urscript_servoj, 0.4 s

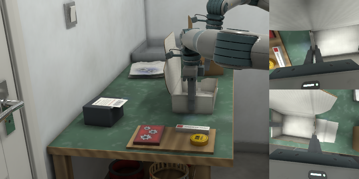R joints 118 42 -106 113 -78 77 -109, 584 -186 115, 17 7 -98, -4 -100 -8, 0. L joints 102 20 -100 92 -79 83 -112, 624 50 31, 1 0 -100, -4 -100 0, 9. Torso joints 524. Base. Camera 499 1318 543, 25 -91 -32, -97 -24 -7
servoj([2.0560, 0.7311, -1.8566, 1.9648, -1.3561, 1.3479, -1.9077]) # right
rq_move(255) # right
servoj([1.7886, 0.3490, -1.7508, 1.6077, -1.3799, 1.4539, -1.9508]) # left
rq_move(238) # left
set_torso([0.524])
set_base([0.000, 0.000, 0.0000])

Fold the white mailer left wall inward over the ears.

servoj([2.0182, 0.8505, -1.9255, 1.8275, -1.3017, 1.4659, -2.1686]) # right
servoj([1.7835, 0.4004, -1.7587, 1.6578, -1.3838, 1.4535, -1.9741]) # left
rq_move(255) # left
set_base([0.000, 0.000, 0.0002])
